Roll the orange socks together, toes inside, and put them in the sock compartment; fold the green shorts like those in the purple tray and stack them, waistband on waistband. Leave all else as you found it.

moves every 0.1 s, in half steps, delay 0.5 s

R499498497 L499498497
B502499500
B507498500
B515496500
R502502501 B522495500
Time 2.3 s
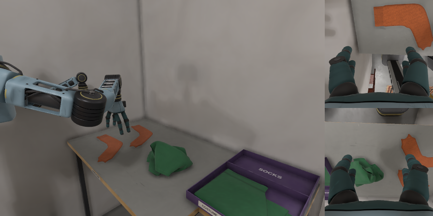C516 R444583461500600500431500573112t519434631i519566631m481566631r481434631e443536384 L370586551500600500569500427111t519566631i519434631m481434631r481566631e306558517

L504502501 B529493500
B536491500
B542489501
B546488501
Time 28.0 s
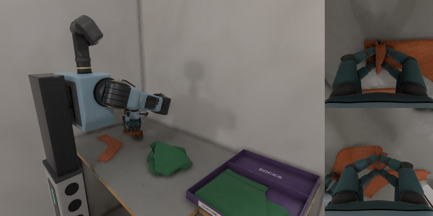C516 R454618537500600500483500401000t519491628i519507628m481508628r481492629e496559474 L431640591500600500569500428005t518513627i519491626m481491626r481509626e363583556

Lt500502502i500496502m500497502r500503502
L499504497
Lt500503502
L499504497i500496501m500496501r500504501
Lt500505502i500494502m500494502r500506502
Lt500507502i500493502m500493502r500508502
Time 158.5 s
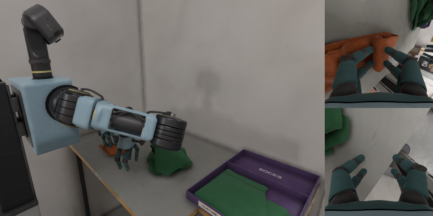C516 R459614434500600500463500407059t519462631i519537631m481537631r481463631e503552371 L418635514548569446545427448025t518521631i519479631m481479631r481521631e326566518

L495496502516500513500t500504500i500496500m500495500r500504500
L497494501517500516500i500497500
L500496500519500516500i500497500r500502500
L501496498522500520500
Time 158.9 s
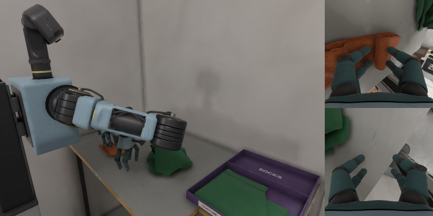C516 R459614434500600500463500407059t519462631i519537631m481537631r481463631e503552371 L418634515543576451550435443035t518526631i519475631m481475631r481526631e326564519

L500496496524500520500t500501500m500498500r500502500
L501496496526500521500m500499500
L501496496526500521500i500499500
L501496496524500520500
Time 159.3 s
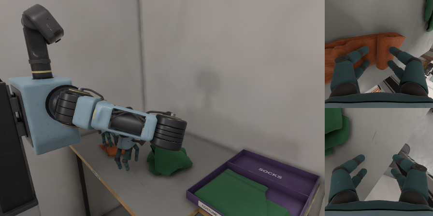C516 R459614434500600500463500407059t519462631i519537631m481537631r481463631e503552371 L417634516537583459555445438043t518530631i519471631m481470631r481530631e327563520

L501498496524500520500
L502498494525500523500
L504500495526500521500
L503500493526500521500
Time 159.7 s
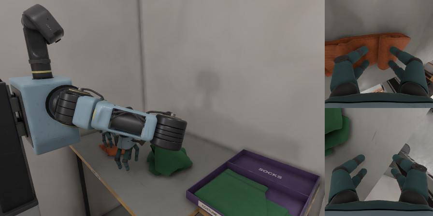C516 R459614434500600500463500407059t519462631i519537631m481537631r481463631e503552371 L417634516526592470561460431045t518531631i519469631m481469631r481531631e329562521

L502500494524500520500
L502500494517500516500
hold
hold
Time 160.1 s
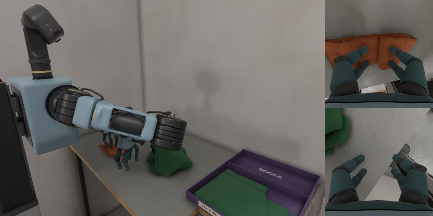C516 R459614434500600500463500407059t519462631i519537631m481537631r481463631e503552371 L417634516515598483565478427046t518531631i519469631m481469631r481531631e333564522

hold
hold
hold
L499488497502500501500
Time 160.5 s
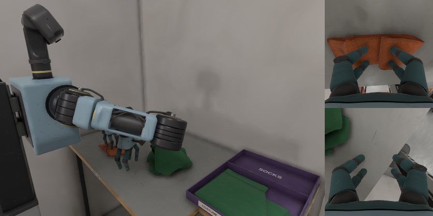C516 R459614434500600500463500407059t519462631i519537631m481537631r481463631e503552371 L417634515504600495566494425046t518531631i519469631m481469631r481531631e339567523

L499478497504500501500t500501500i500499500m500499500e506490507
L501472498505502504500
L501472496505502504500t500503500i500497500m500497500r500503500
L506480491508500507500m500497500
L507488488510500508500t500505500i500495500m500495500r500505500
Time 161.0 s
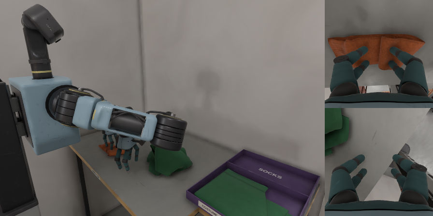C516 R459614434500600500463500407059t519462631i519537631m481537631r481463631e503552371 L417634515503600496566495425046t518531631i519469631m481469631r481531631e340567523

L512494481513500512500
L518496477514500512500t500504500i500495500m500495500r500505500
L521496474514500512500t500503500
L522498472513500512500t500504500i500496500m500496500r500504500
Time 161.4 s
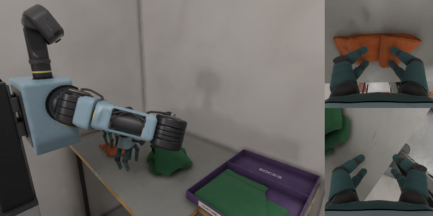C516 R459614434500600500463500407059t519462631i519537631m481537631r481463631e503552371 L417630515501600499566498425049t518533631i519467631m481468631r481533631e341566524

L523498470511500511500
L522498472512500509500
L514498480
hold
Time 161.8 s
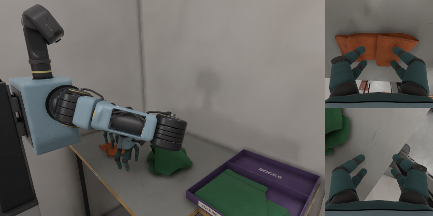C516 R459614434500600500463500407059t519462631i519537631m481537631r481463631e503552371 L420629513495600505566507425059t518538631i519463631m481463631r481537631e346568524

hold
hold
L504500491504508501500t500499500i500501500m500501500r500499500
L511500483506518502500t500496500i500507500m500507500r500493500
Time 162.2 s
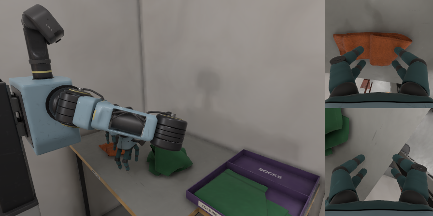C516 R459614434500600500463500407059t519462631i519537631m481537631r481463631e503552371 L423629508489599512565516426065t518541631i519460631m481460631r481540631e355571523

L516502476507524503500i500503500m500503500r500497500
L517502474507526505500t500495499i500508499m500507499r500492499
L514504475509526506500t500497500i500501500m500501500r500499500
L513506477509526504500t500495500i500508499m500508499r500492499
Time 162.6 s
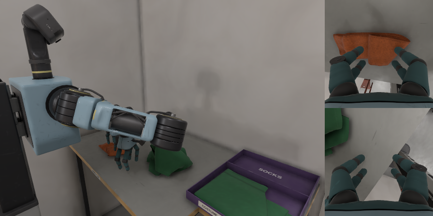C516 R459614434500600500463500407059t519462631i519537631m481537631r481463631e503552371 L424629508489598513565517426065t518541631i519460631m481460631r481540631e357572522

L511506478509528504500t500500501i500501500m500501500r500499500
L509508482509528504500t500495499i500508499m500508499r500492499
L509508484509528504500t500498500i500500501m500500501r500501500
L508510486509526506500t500499500r500500501e520496497
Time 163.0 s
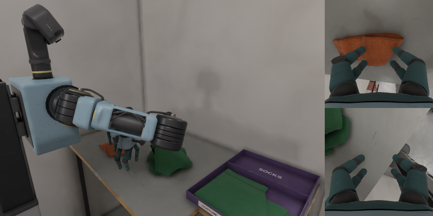C516 R459614434500600500463500407059t519462631i519537631m481537631r481463631e503552371 L427629504488598518555522419054t518536631i519465631m481465631r481534631e361573521

L505510487507526503500t500496500i500505500m500505500r500495500
L502510490507526503500t500499500i500501500m500501500r500500501
L500512494507520503500t500495500i500507499m500507499r500493499
L500516494507512503500i500502500m500502500r500498500
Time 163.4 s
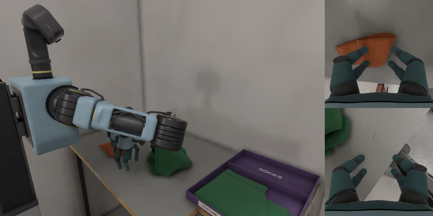C516 R459614434500600500463500407059t519462631i519537631m481537631r481463631e503552371 L429630501489596525541528413046t518532631i519470631m481470631r481530631e365574520

L500520496507504503500t500496500i500507499m500507499r500493499
L500522496508502501500t500497500i500502500m500502500r500498500
L499520497508500501500t500496499i500507499m500507499r500494499
L499516497508500501500t500497500i500501500m500501500r500499500
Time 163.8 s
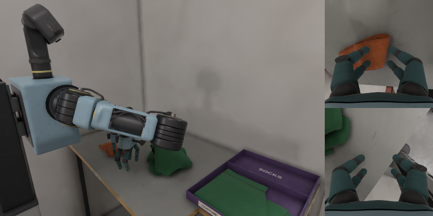C516 R459614434500600500463500407059t519462631i519537631m481537631r481463631e503552371 L430632500491595531527532409041t518530631i519472631m481472631r481528631e368573520

L498512499504500501500t500496499i500506499m500506499r500494499
L497508501500500500500t500497501i500501501m500501501r500498501
L497504503t500498499i500504499m500504499r500496499
L497502503496500499500t500492498i500513496m500513496r500488496
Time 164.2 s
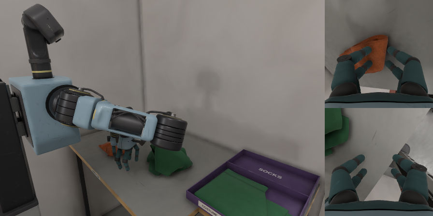C516 R459614434500600500463500407059t519462631i519537631m481537631r481463631e503552371 L430635499491593536523537410032t518525631i519477631m481477631r481523631e370574518

L496502505496500499500t500486495i500522491m500522491r500479491
L496500505496500499500t500487496m500520492r500481492
L496500505t500490497i500514494m500515494r500486494
L499498504r500485494
